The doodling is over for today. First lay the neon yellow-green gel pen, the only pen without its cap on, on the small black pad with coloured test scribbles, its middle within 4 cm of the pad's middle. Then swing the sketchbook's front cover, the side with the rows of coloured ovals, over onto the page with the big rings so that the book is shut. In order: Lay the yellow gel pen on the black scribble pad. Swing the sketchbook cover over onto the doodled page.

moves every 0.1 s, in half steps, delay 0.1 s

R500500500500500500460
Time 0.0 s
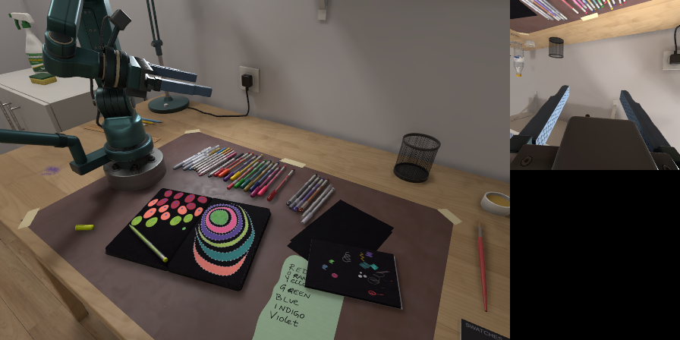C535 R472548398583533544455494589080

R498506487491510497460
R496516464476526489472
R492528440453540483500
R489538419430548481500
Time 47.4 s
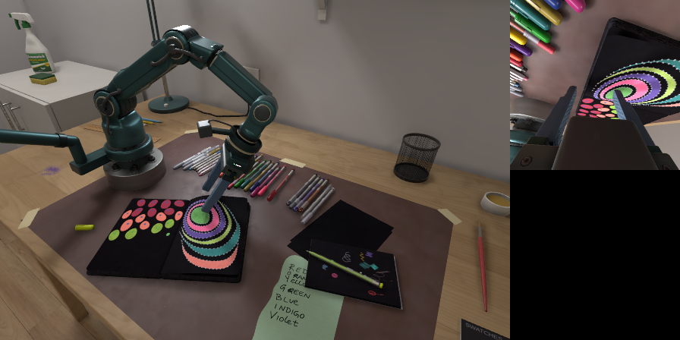C535 R471604374446584496510502401057

R501500503
R499500502500500500500
hold
R500500500
R500494500501498496523
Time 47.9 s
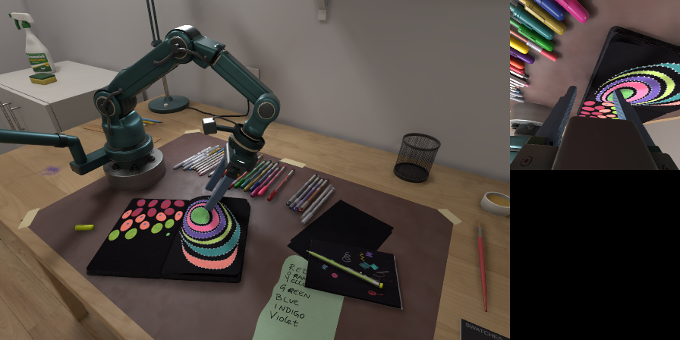C535 R471605374446584495510501401057

R498482499505494487500
R494472498511488474500
R486468497517482457500
R477472494522476446500
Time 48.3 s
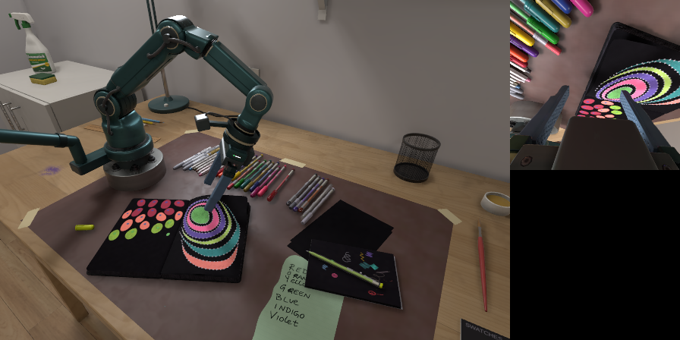C535 R471602374454588496514503401080

R467480492518470438500
R461490490510468436500
R453500489500468436500
R452510487491470443500
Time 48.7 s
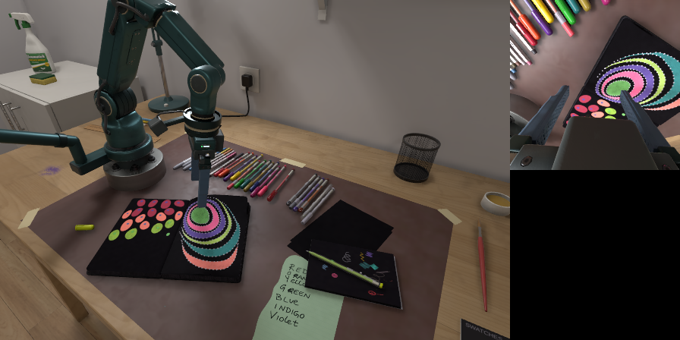C535 R465599372492600500534503406080

R452522487489478460500
R461526490491484478500
R474520495
hold
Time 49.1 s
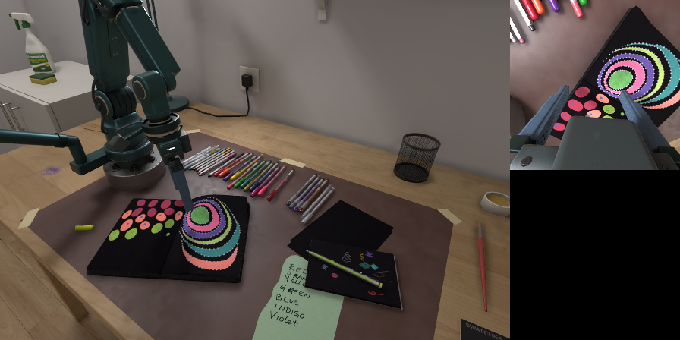C535 R458602371511599495543491410080

R496504499
hold
hold
R500514500
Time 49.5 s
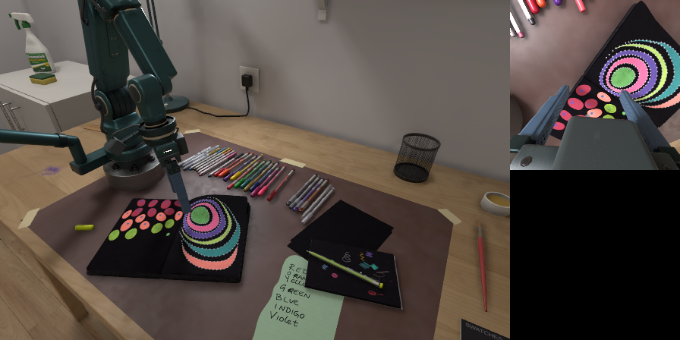C535 R457603371511599495544491411080

R502526501
R502534501
R499532502
R497526503502500501500
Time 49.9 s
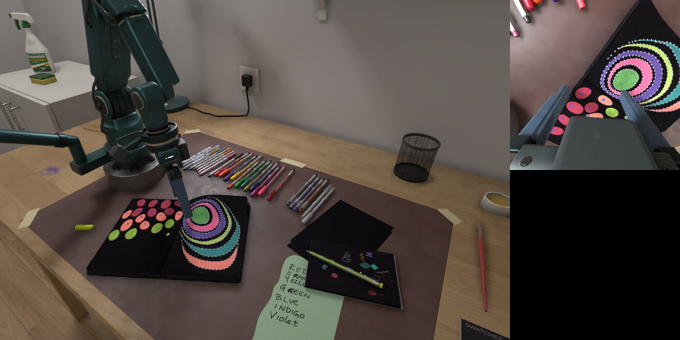C535 R458607371511599495544491411080

R495522507506500502500
hold
R495516507
hold
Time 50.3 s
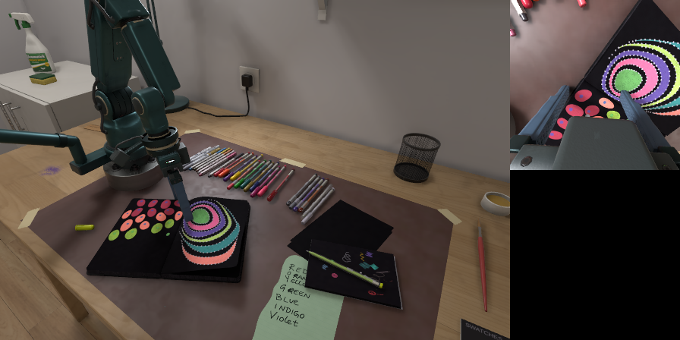C535 R457608371511599495544491411080

R495514507507500505500
hold
R495514507
hold
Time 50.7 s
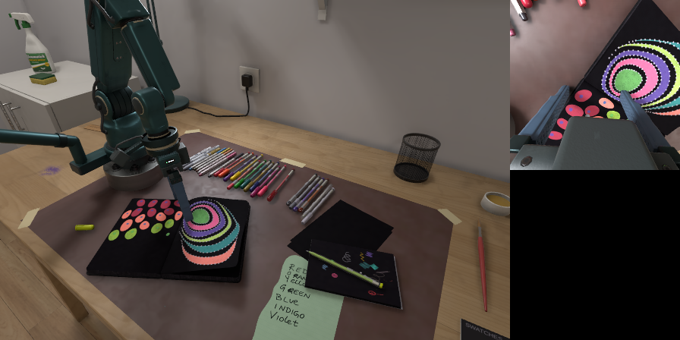C535 R457608371511599495544491411080

hold
hold
hold
hold
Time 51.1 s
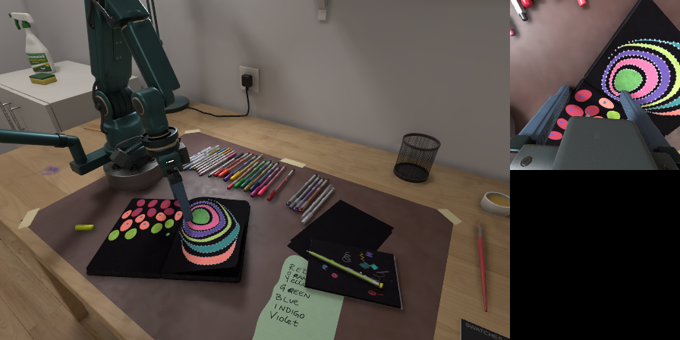C535 R457608371511599495544490411080

R497514503507498505495
R497514501507496505500
R497516501507496505495
hold
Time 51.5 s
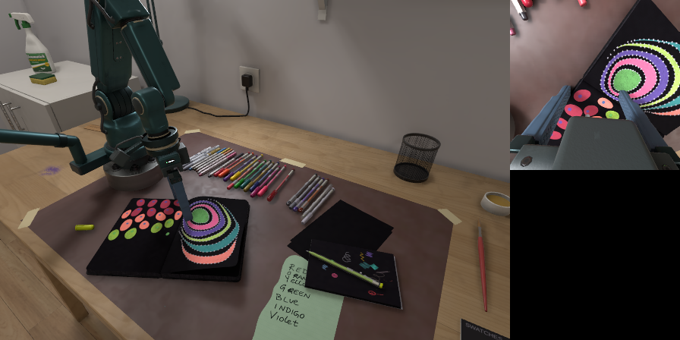C535 R457608370511599495545491411075

R496516505509496510495
R495514507513496517500
R494514506515496524500
R491514507517496530500
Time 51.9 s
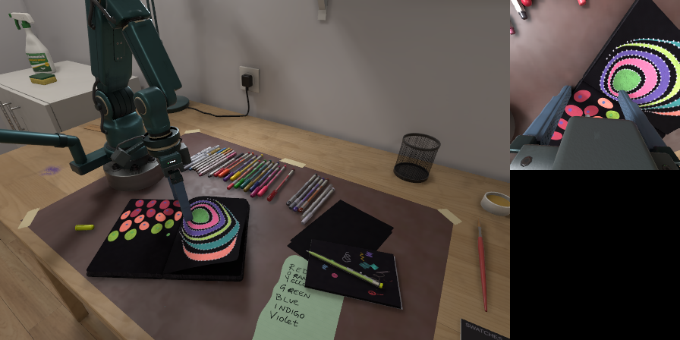C535 R457608370506600497545494411074

R492514505516496533505
R491512507515496535500
R491514507514496537505
R492514510514498539505
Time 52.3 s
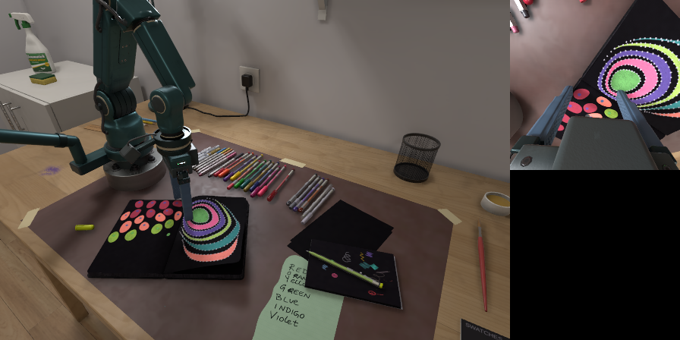C535 R458607370491600500547504412068

R492514510514500539505
R495514509512502538506
R495514509512502536500
R497512509511504536510
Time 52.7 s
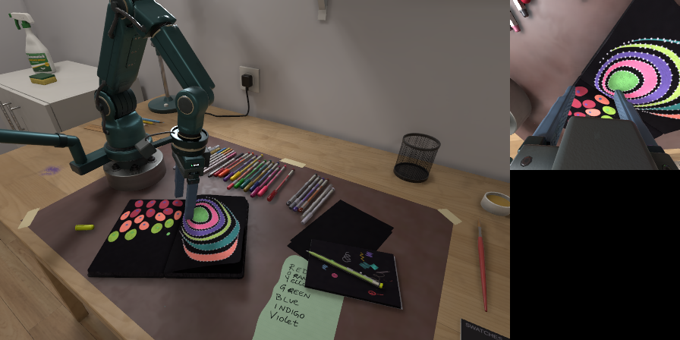C535 R458606370474596501544513411061

R497512508511504536500
R500512506509502533496
R500500500500500500500
R497500503501500492508
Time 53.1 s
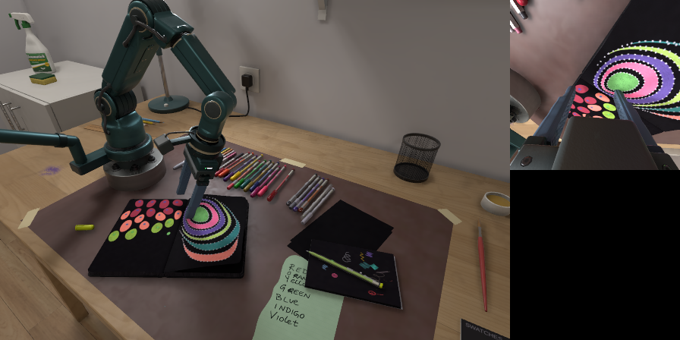C535 R459605370460591502540520411060

hold
hold
R498502499503500499500
hold
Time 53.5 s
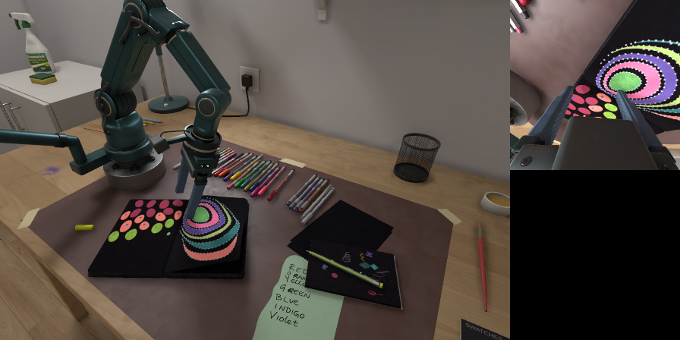C535 R458605370465594502542518411068

hold
hold
R499492502502500501512
R499484502501500498500
